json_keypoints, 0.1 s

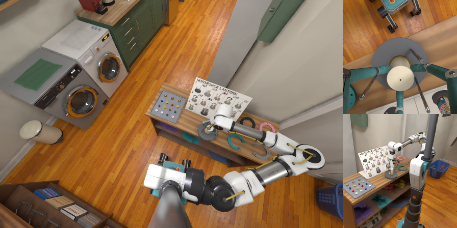R 420 -202 91, 0 0 -100, 90 44 0, 45, tips 0 -28 198, 25 15 199, -26 15 199. Base. Camera 60 6 1009, 40 11 -91, 25 -97 -1
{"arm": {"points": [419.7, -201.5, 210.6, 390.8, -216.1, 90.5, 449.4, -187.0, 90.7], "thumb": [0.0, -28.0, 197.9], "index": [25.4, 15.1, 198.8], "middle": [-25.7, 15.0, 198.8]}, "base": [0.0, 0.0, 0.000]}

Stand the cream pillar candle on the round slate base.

{"arm": {"points": [420.2, -201.0, 209.9, 390.3, -216.2, 89.8, 450.9, -186.1, 90.0], "thumb": [0.0, -29.3, 198.1], "index": [26.9, 16.3, 198.9], "middle": [-27.1, 15.4, 198.9]}, "base": [0.0, 0.1, 0.000]}
